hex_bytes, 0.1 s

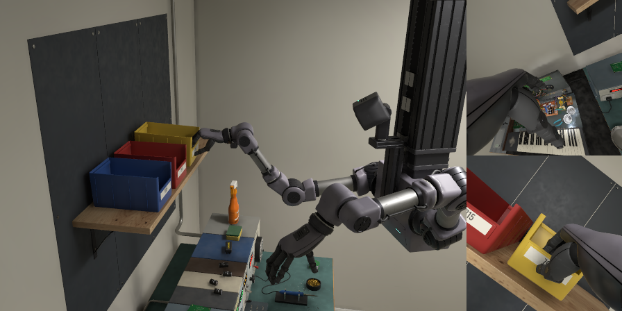R -161 644 1802, -67 75 2, -74 -67 3, 3, tips 15 34 124, 21 53 124, 5 50 123, -11 49 122, -30 56 109. L 153 689 1018, 0 100 0, 98 0 17, 96, tips 15 12 123, 26 -105 124, 5 -106 125, -16 -106 122, -40 -102 103. Base. Camera 705, 0 35 94, 100 0 0

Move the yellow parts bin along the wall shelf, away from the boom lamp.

7FE8077F2800800800FFF800800800800800800800800800800800800800800800800800800800800800000800800800800800800800800800800800800800800800800800800
